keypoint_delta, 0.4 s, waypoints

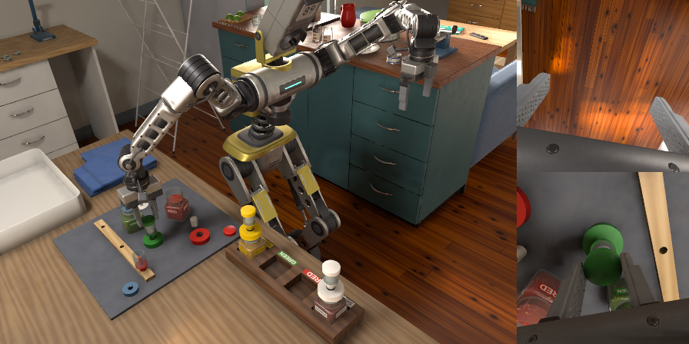R -385 793 974, 0 100 -1, -81 -1 -59, 38. L 414 563 1166, 0 100 0, 76 0 65, 110. Base. Camera 894, -4 56 83, 100 8 0

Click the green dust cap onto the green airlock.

R500514499492500496508500507 L500500500 B500500500
